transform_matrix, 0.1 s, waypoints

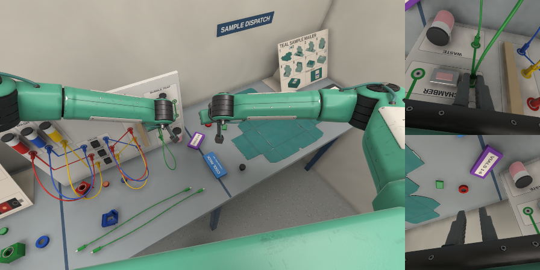R 646 -134 200, 56 5 -82, -9 100 1, 22. L 680 82 172, 53 19 -82, -34 94 0, 10. Base. Camera 127 -15 760, 62 -10 -78, -17 -99 0
right matrix: -0.822 -0.085 0.563 0.646 -0.067 0.996 0.053 -0.134 -0.566 0.006 -0.825 0.200; gripper: 0.022
left matrix: -0.774 -0.340 0.534 0.680 -0.278 0.941 0.194 0.082 -0.568 0.002 -0.823 0.172; gripper: 0.010
base: 0.000 0.000 0.000

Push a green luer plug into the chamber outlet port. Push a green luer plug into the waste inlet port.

right matrix: -0.823 -0.085 0.562 0.648 -0.067 0.996 0.052 -0.134 -0.564 0.005 -0.826 0.199
left matrix: -0.757 -0.345 0.555 0.694 -0.279 0.939 0.202 0.089 -0.591 -0.002 -0.807 0.173; gripper: 0.000
